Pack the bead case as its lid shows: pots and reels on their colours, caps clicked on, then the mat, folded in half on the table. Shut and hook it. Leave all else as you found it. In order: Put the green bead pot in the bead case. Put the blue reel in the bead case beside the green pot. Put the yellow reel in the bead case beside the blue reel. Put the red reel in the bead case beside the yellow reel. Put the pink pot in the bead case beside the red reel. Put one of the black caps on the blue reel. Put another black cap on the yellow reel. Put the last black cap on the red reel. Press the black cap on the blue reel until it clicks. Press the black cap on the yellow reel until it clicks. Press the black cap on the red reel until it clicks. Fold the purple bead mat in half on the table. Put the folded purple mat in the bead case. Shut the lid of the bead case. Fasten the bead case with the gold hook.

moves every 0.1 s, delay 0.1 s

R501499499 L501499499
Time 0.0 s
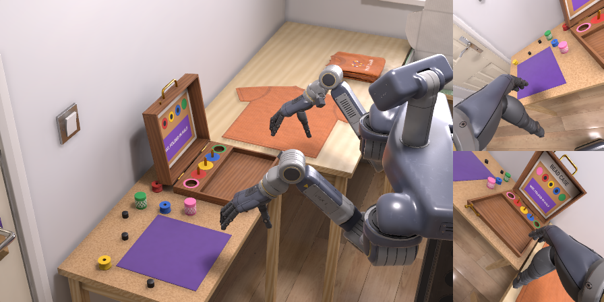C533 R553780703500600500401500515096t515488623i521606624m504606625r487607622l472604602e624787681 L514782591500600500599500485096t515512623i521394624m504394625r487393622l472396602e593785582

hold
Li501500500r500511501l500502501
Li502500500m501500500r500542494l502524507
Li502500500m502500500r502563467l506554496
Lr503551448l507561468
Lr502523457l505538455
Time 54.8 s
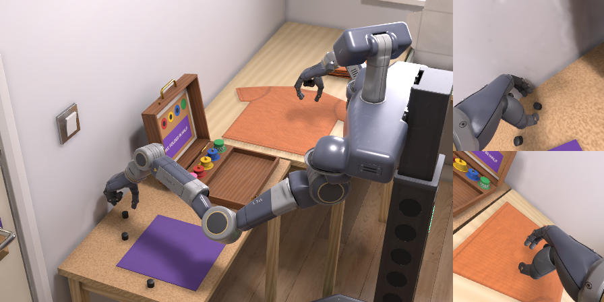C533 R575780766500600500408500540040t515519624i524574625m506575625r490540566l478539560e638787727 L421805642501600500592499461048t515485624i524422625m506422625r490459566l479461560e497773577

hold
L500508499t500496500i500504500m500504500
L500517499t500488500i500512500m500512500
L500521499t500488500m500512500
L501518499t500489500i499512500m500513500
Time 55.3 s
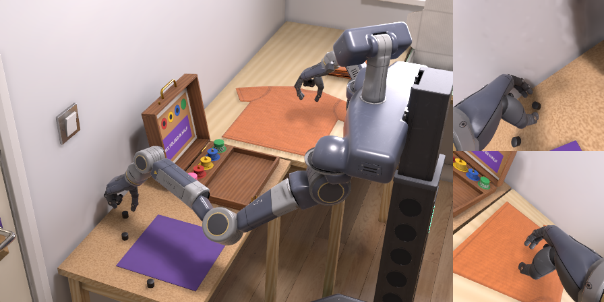C533 R575780766500600500408500540040t515519624i524574625m506575625r490540566l478539560e638787727 L421808642501600500592499461039t515481624i524427625m506426626r490459566l479461560e498775577

L501510499t500491500i499505500m500506500
Lt500497500i500505500m500505500
Lt500497500
Lt500498499m500503499
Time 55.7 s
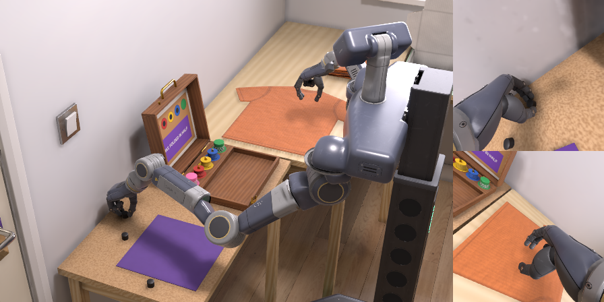C533 R575780766500600500408500540040t515519624i524574625m506575625r490540566l478539560e638787727 L421814642501600500592499461016t515469624i524438625m506438626r490459566l479461560e499777577

Lt501490497i499504499m500505498r500500498l500500498
Lt501492498i499503499r500500497
Lt501492498m500505498l501500497
Lt500491497i499504498m499506497r500500497
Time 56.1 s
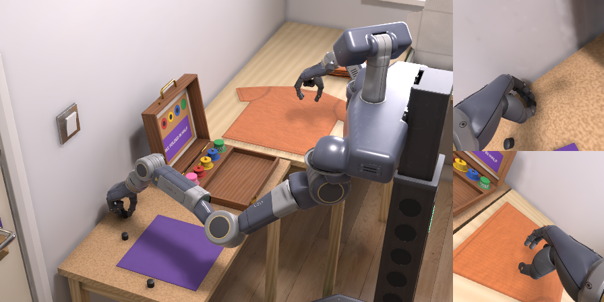C533 R575780766500600500408500540040t515519624i524574625m506575625r490540566l478539560e638787727 L421814642501600500592499461013t515467624i524440625m506438626r490459564l479461558e499777577

Lt500489496m499507497r500500497l501499497
L501498499
L501489499t500488496i499506498m500508497r500500497l500500498
L501478499l500500498
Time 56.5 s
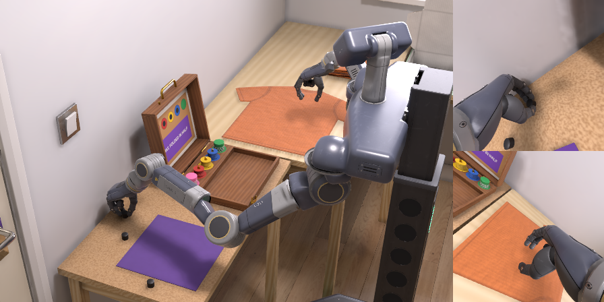C533 R574780766500600500408500540040t515519624i524574625m506575625r490540566l478539560e638787727 L421813642501600500592499461012t516467623i523440625m506439625r490459560l479460555e499777577

L504466501r500499497l500500498
L510459504
L525469511l500499498e497494498
L540485518t500487496m500509496r499499499e502504498
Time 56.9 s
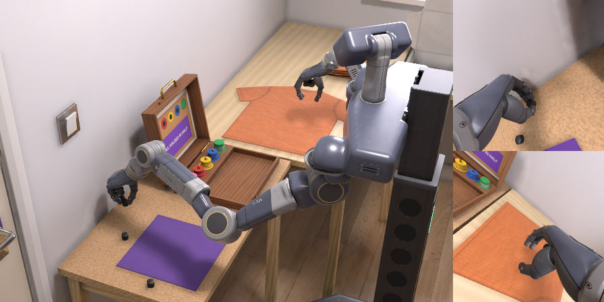C533 R574780766500600500408500540040t515519624i524574625m506575625r490540566l478539560e638787727 L424798644500600500592500461012t516467623i523440624m506439625r491459557l479460553e497773577

L547495521t500485495i499507498m500510496e506511501
L548497522t500483495i499508498r499499499l500499499e506511504
L549498522t500482494m499511496r500499499
L548497521m499511495
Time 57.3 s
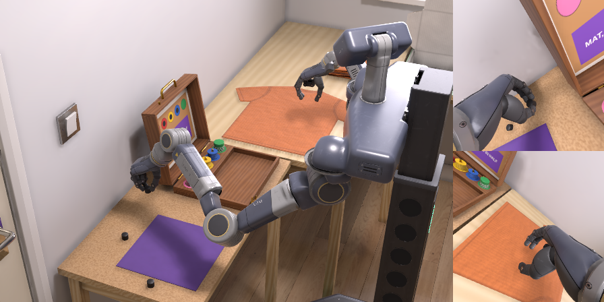C533 R575780766500600500408500540040t515519624i524574625m506575625r490540566l478539560e638787727 L444796653500600500592500461012t515467624i523441625m506439625r490458556l478459551e499777578

L547497523t501483494
L545498526t500485495i499506498m500510496
L540498532t500486496i499505498m500509496e500497524
L534498537t500490497i499504499m500507497e499493530
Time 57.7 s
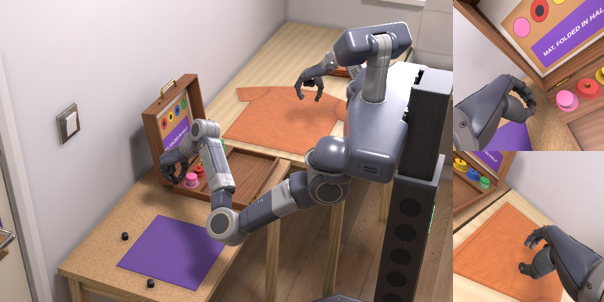C533 R575780766500600500408500540040t515519624i524574625m506575625r490540566l478539560e638787727 L462795663500600500592500461011t515467624i523441625m506439625r490457556l478458551e501779583

L527498542t500489497e500490537
L522499546t499493498i500502499m500506497e502488540
L520498548i500502499m500505498e504486542
L520499548t499494498i500501499e507485542
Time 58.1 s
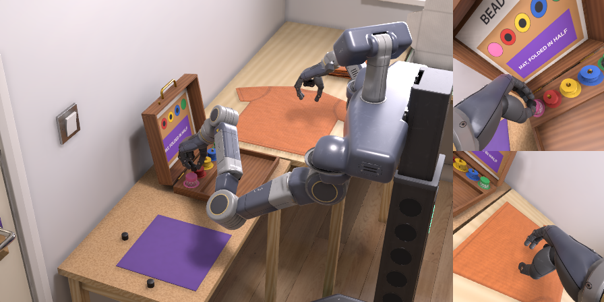C533 R575780766500600500408500540040t515519624i524574625m506575625r490540566l478539560e638787727 L476794684501600499592499461013t515468624i523441625m506439625r490457556l478458551e501774603

L519499548t500493498
L519498547t500491497i500503499m500506497
L518498543t500487496i499505499m500508496
L515499537t501483494i499507498m500510495
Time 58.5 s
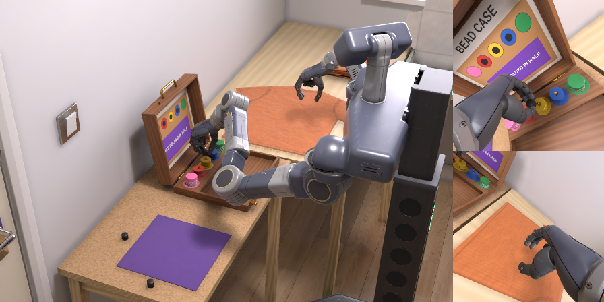C533 R575780766500600500408500540040t515519624i524574625m506575625r490540566l478539560e638787727 L484794705501600499592499461012t515467624i524441625m506439625r490457556l478458551e508767622

L510503524t501481494m500511495
L505506511i499507498
Lt500485495i499505498m499510496
L501501499t500490497i499503499m499508497
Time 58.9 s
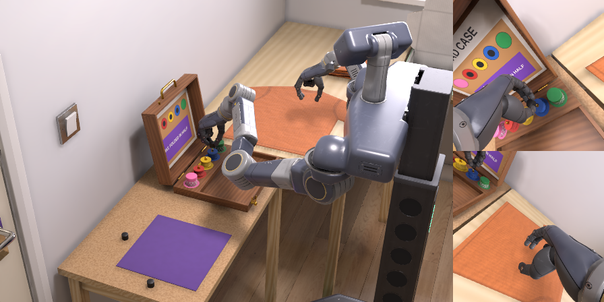C533 R575780766500600500408500540040t515519624i524574625m506575625r490540566l478539560e638787727 L488796715501600499592499461011t515467624i524441625m507439625r490457556l478458551e511765627

Lt500491497i499502499m499507497
Lt500492498
Lt500492498
hold
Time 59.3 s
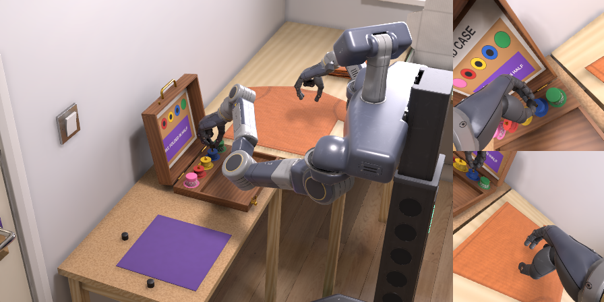C533 R575780766500600500408500540040t515519624i524574625m506575625r490540566l478539560e638787727 L488796715501600500592499461012t515467624i524441625m506439625r490457556l478458551e511765627

Lt500490497
L502501499499500503500
L503504499498500504500
L502507499498500503500
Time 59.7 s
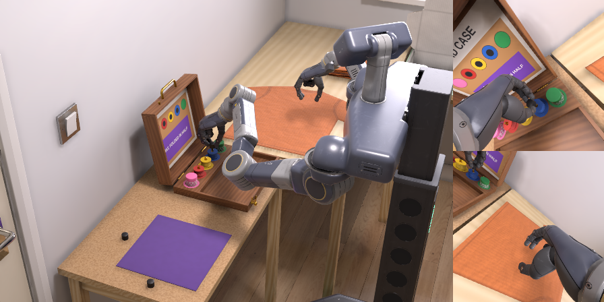C533 R574780766500600500408500540040t515519624i524574625m506575625r490540566l478539560e638787727 L488797715498600499592501461012t515467624i524441625m506439625r490457556l478458551e512765628

L500508499t500489497
Li499503499
L501501499
hold
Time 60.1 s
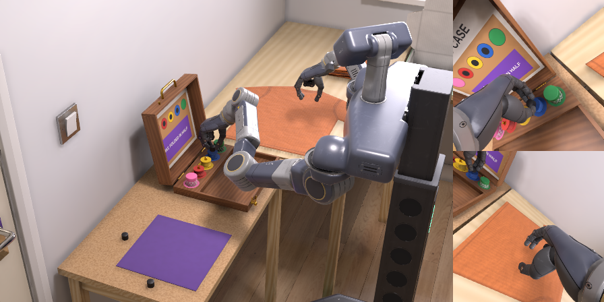C533 R574780766500600500408500540040t515519624i524574625m506575625r490540566l478539560e638787727 L488799715496600497592502461012t515467624i523441625m506439625r490457556l478458551e512766628

hold
Lt500492498m500506498
L501500499t500497500i500501500m500502500
Lt500501500i500499500m500499500
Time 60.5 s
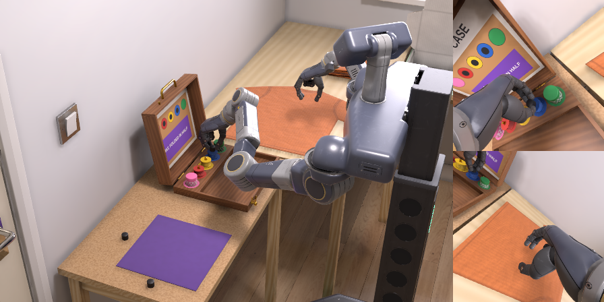C533 R574780766500600500408500540040t515519624i524574625m506575625r490540566l478539560e638787727 L488800715496600497592502461013t514468624i523440625m506439626r490457556l478458551e513766628

Lt500502500i500498500m500498500
Lt500503500i500497500m500497500
L500498498t500504500i500496500m500496500
L500488498t501512500i500487500m500487499r500500503l500501504
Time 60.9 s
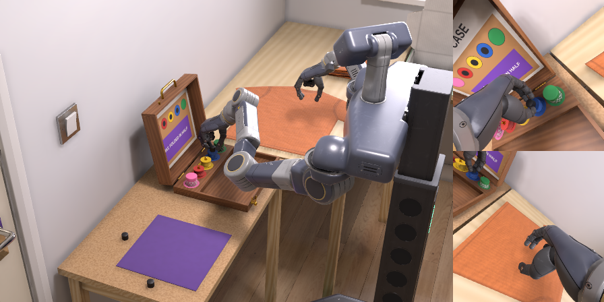C533 R575780766500600500408500540040t515519624i524574625m506575625r490540566l478539560e638787727 L488800715496600497592502461019t514471624i523437625m506435626r490457556l478458551e512766628

L499478496m500489499r500501504l500501503e495488501
L495475484m501493500r500502507l501502506e488491491
L488479469r500501504l500501503
L484490458r500500504l500500503
